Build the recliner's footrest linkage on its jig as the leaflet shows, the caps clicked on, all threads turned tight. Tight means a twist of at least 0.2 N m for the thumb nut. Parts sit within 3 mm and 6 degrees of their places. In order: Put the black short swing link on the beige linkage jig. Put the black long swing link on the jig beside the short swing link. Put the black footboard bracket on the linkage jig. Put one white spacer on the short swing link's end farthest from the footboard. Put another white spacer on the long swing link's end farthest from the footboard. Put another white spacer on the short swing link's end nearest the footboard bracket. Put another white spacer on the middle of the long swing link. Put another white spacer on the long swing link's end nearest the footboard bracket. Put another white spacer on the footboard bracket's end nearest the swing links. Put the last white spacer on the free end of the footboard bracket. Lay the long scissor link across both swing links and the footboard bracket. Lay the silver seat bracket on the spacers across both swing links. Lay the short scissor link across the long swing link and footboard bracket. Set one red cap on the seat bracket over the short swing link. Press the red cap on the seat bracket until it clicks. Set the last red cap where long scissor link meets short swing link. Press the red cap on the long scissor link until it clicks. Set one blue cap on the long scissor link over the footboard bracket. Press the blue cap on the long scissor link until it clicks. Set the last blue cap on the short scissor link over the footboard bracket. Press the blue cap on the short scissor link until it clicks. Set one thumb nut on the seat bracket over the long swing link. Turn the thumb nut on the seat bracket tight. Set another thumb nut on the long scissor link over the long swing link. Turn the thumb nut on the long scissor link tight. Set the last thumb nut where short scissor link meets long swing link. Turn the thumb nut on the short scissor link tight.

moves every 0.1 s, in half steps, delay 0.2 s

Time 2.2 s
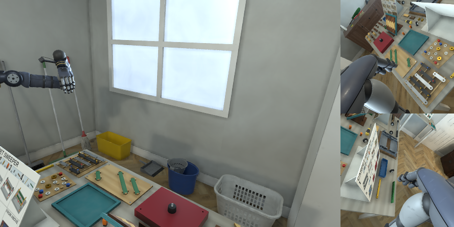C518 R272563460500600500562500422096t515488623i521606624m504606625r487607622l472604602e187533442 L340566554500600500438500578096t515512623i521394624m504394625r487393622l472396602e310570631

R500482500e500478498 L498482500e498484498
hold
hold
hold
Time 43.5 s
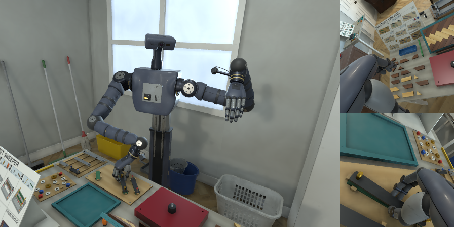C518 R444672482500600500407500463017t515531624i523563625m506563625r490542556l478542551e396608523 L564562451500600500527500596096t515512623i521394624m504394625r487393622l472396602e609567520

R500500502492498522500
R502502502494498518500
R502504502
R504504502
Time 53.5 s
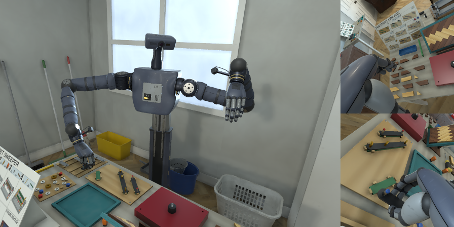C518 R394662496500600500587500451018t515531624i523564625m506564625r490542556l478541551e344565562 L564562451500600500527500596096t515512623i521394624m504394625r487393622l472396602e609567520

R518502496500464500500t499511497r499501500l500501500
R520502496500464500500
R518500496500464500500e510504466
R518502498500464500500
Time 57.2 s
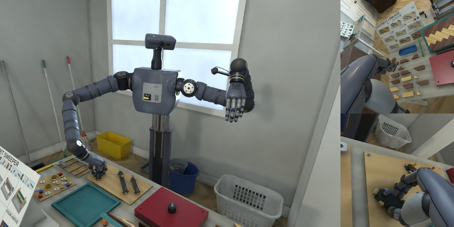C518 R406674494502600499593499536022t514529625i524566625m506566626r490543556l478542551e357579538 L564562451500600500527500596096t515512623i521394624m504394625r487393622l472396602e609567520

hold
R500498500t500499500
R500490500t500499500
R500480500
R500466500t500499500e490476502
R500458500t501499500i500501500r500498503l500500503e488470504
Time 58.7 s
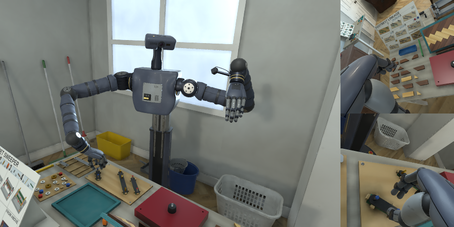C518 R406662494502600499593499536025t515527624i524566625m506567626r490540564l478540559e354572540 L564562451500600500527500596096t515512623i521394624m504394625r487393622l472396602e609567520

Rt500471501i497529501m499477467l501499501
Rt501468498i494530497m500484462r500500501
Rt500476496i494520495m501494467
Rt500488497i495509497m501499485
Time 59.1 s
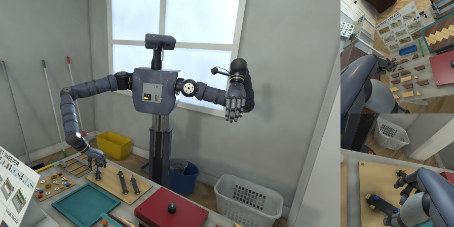C518 R406663494502600499593499536056t515500626i520596627m505544593r490540566l479539560e354572540 L564562451500600500527500596096t515512623i521394624m504394625r487393622l472396602e609567520

Rm500499493
Rm500500497
R498500500t500504501i499496501m500500497
R488496494500508500500t500511501i499489501
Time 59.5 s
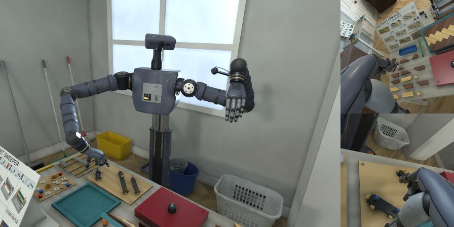C518 R406663494502600499593499536071t515488623i515605624m506543576r490540566l479539560e354572540 L564562451500600500527500596096t515512623i521394624m504394625r487393622l472396602e609567520

R478494490500518500500t500513501i500488501
R474496488500526500500t500512498i500488495
R474500490500534500500t500510493i500488488
R478500490500538500500t500512485i501487483
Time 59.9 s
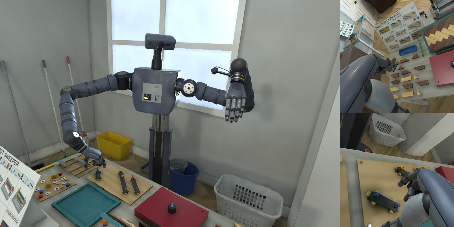C518 R403662492502600499597499525050t515502624i515590624m506543574r490540566l479539560e352572543 L564562451500600500527500596096t515512623i521394624m504394625r487393622l472396602e609567520

R480500490500538500500t501510485i502490488e488490522
R482500490500538500500t501511489i501490494
R482500490500538500500t501512495i501491499
R480502492500536500500i501495499
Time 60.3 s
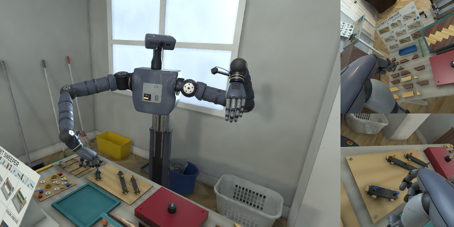C518 R398662490501600499600499496028t516516608i516575608m506543574r490540566l479539560e350570548 L564562451500600500527500596096t515512623i521394624m504394625r487393622l472396602e609567520

R480500492500536500500t500502500i500497500
R482500492500538500500t500499500
R482502492498538500500t500499500i500499500
R482502492498536502500t500499500
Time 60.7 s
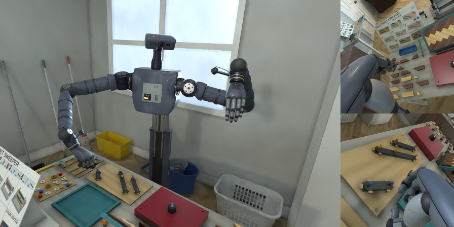C518 R393662487501600499593499464018t517523607i517569608m506543574r490540566l479539560e347569553 L564562451500600500527500596096t515512623i521394624m504394625r487393622l472396602e609567520

R480500492500536502500t501503499i501496499m500500499r500500499l500500499e494484510
R482500490500538500500t501503500i500499500m500501500r501500500l500501500e494482510
R482500490500538500500t500503499i500498499m500500499l500500499e496484504
R482500492500538500500t500501500i500502500m500500501r500500501l501500500e496480502
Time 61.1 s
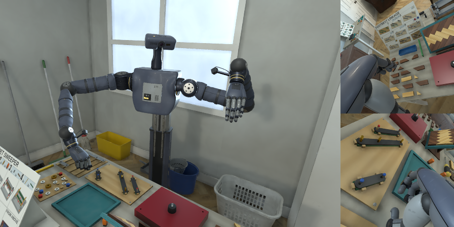C518 R389662485500600499579499439015t517525606i517567607m506544574r490540566l479539559e346567556 L564562451500600500527500596096t515512623i521394624m504394625r487393622l472396602e609567520

R480500492500538500500
R480500492500536500500
R482502490500536500500e504462474
R486502492500530500500e508458460
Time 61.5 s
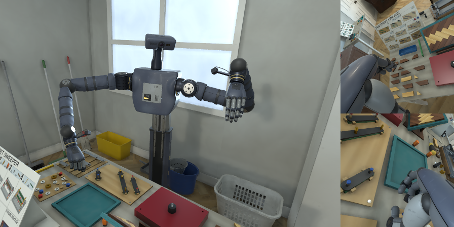C518 R385663483500600499559499420015t517526606i518568607m506543574r490540566l479539559e345562556 L564562451500600500527500596096t515512623i521394624m504394625r487393622l472396602e609567520

R494500496500520498500e506480484
R492500496500518500500
R488502496502520502500
R480500494500528502500
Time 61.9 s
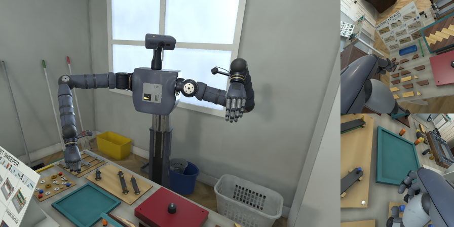C518 R383663482500600499546499411015t517526606i518568607m506544575r490540566l479539559e346559554 L565562451500600500527500596096t515512623i521394624m504394625r487393622l472396602e609567520

R480500492500534500500
R478502490500538500500
R480502488498540500500
R480502490498540502500
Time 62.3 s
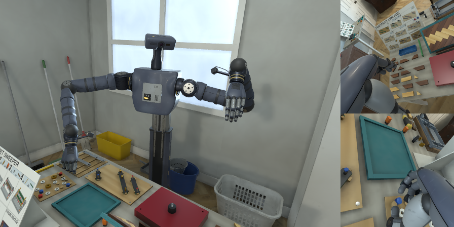C518 R380663481500600500525500403015t517526606i518568607m506544575r490540566l479539559e345568562 L564562451500600500527500596096t515512623i521394624m504394625r487393622l472396602e609567520

R480502492500538500500
R482504492500536500500
R482506490500536500500
R484506490500538500500
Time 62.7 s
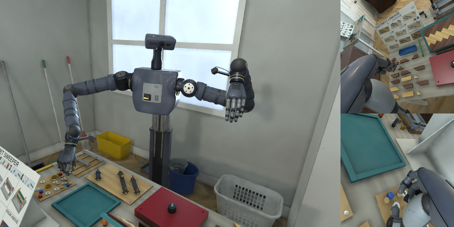C518 R375664479500600499496499400015t517526606i518568607m506544575r490540566l479539559e346574565 L564562451500600500527500596096t515512623i521394624m504394625r487393622l472396602e609567520

R482506492500538500500
R484508492500538500500
R484510492500538500500
R484512492500538500500e510516480
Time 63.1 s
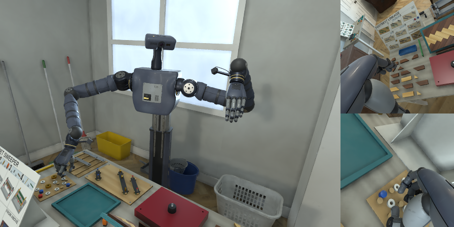C518 R371666476500600500464500407015t517526606i518568607m506544575r490540566l479539559e347579564 L564562451500600500527500596096t515512623i521394624m504394625r487393622l472396602e609567520

R484516492500536500500
R486520492500532502500
R492526496502526502500
R496518498500516500500
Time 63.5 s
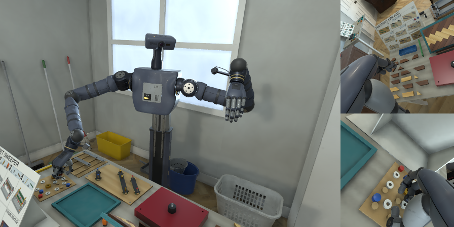C518 R368669475500600499443500418015t517526606i518568607m506544575r490540566l479539559e350583560 L564562451500600500527500596096t515512623i521394624m504394625r487393622l472396602e609567520

hold
hold
hold
R502508502
R502520502502500500500
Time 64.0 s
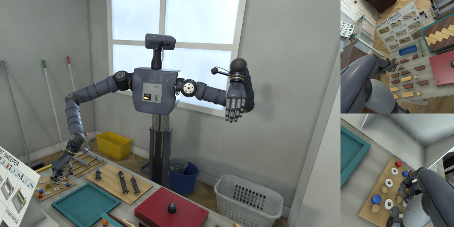C518 R367671475500600499437500422015t517526606i518568607m506544575r490540566l479539559e351585559 L564562451500600500527500596096t515512623i521394624m504394625r487393622l472396602e609567520

R500530502
R500534502
R500528502
R500518500
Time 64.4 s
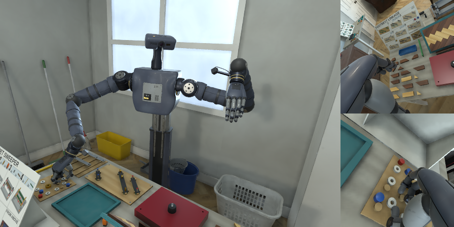C518 R367676475500600501437500422015t517526606i518568607m506544575r490540566l479539559e352588557 L564562451500600500527500596096t515512623i521394624m504394625r487393622l472396602e609567520

hold
hold
Rt500504501i500497501
R500500502t500505500i500496500
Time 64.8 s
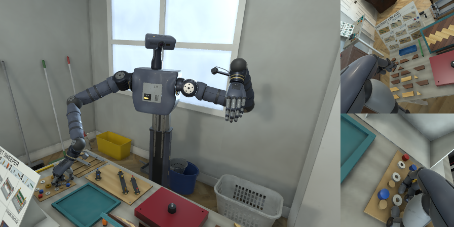C518 R367679475500600500438500422015t517526606i518568607m506544575r490540566l479539559e353589557 L564562451500600500527500596096t515512623i521394624m504394625r487393622l472396602e609567520

Ri500496500
Ri500495500
hold
Rt500501500i500495500
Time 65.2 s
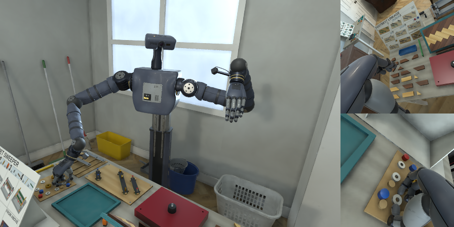C518 R367679475500600500437500422008t517531606i518564607m506543574r490540566l479539559e353589557 L564562451500600500527500596096t515512623i521394624m504394625r487393622l472396602e609567520

Rt500499499i500499499m500500499r500500499
Rt501502498i501498498m500500497r500500497l500500498
Rl500500497
Rt500504499i500497499m500500497r500500497
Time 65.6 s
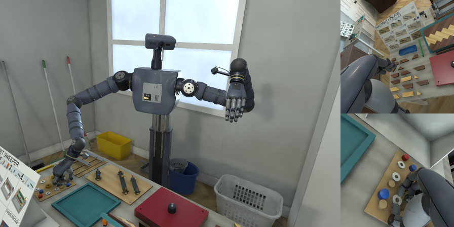C518 R367679475500600500437500422008t517530606i518562607m506543574r490540566l479539559e353589557 L564562451500600500527500596096t515512623i521394624m504394625r487393622l472396602e609567520

Rm500500497r500500497l501500497
Ri500496499m500500497r500500497
Rm500500497r500500497l500501498
Rm500500497r500501497l500501498
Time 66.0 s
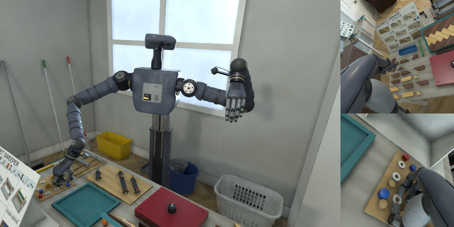C518 R367679475500600500437500422006t517532606i518562607m506544569r490540561l479539555e353589557 L564562451500600500527500596096t515512623i521394624m504394625r487393622l472396602e609567520

R500492500
R500484500m500501497l500501499
R500476498
R502470500r499501499l500501499e490480500
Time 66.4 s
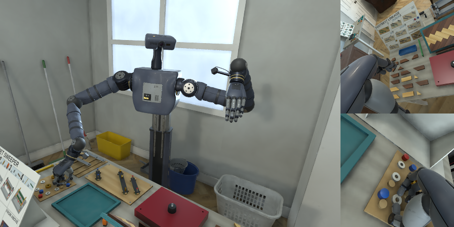C518 R368678475500600500438500422006t517532606i518562608m506544566r490541559l479540553e353588558 L564562451500600500527500596096t515512623i521394624m504394625r487393622l472396602e609567520

R518460498
R536456494
R564466490
R588480489
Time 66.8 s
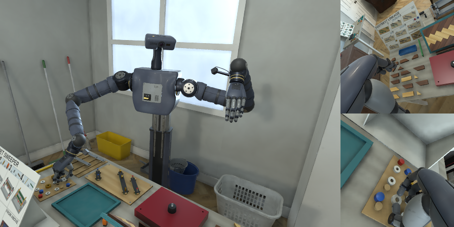C518 R370671475500600500437500422007t517532606i518562608m506545564r490541558l478541552e351585557 L564562451500600500527500596096t515512623i521394624m504394625r487393622l472396602e609567520

R604492489
R608498487e536530446
R606500485e544530442
R606500485e550532444
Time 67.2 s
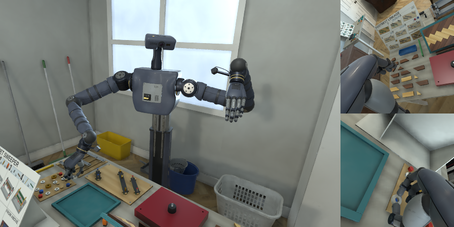C518 R393667472500600500437500422007t517532606i518562608m506545564r490541558l478541552e357591548 L564562451500600500527500596096t515512623i521394624m504394625r487393622l472396602e609567520

R608502489e556536446
R608502489e560534446
R606500487e566532446
R606500485e572528449
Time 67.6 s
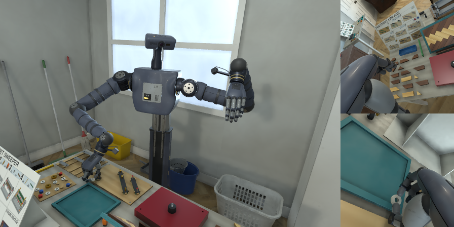C518 R416667469500600500438500422007t517532606i518562608m506545564r490541558l478541552e369598536 L564562451500600500527500596096t515512623i521394624m504394625r487393622l472396602e609567520

R608500487e578526453
R608500487e582524455
R606502489e586522459
R604502489e588516465
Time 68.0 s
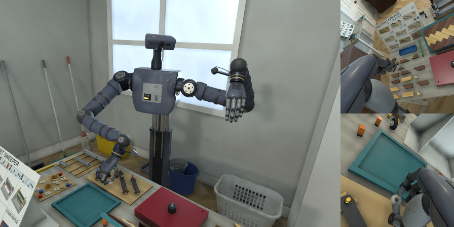C518 R440667466500600500437500422007t517532606i518562608m506545564r490541558l478541552e386604525 L564562451500600500527500596096t515512623i521394624m504394625r487393622l472396602e609567520

R598502489e586512471
R586502489e578510477
R560508492e558508486
R536512496
